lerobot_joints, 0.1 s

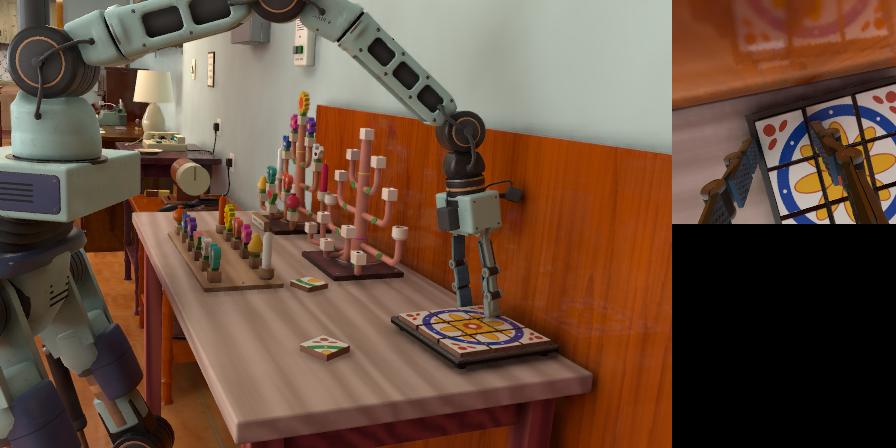R joints -5 64 4 65 -9 40 -19, 714 78 45, 20 -1 -98, 52 -85 12, 60. Torso joints 391. Camera 569 -1005 379, -9 98 -20, 99 10 6
{"j1.pos": -5.1, "j2.pos": 64.3, "j3.pos": 4.5, "j4.pos": 64.6, "j5.pos": -9.4, "j6.pos": 40.2, "j7.pos": -18.8, "grip.pos": 43, "t1.pos": 391.4}

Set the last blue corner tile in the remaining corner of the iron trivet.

{"j1.pos": -5.0, "j2.pos": 63.1, "j3.pos": 4.5, "j4.pos": 65.4, "j5.pos": -9.4, "j6.pos": 40.5, "j7.pos": -18.8, "grip.pos": 43, "t1.pos": 391.5}
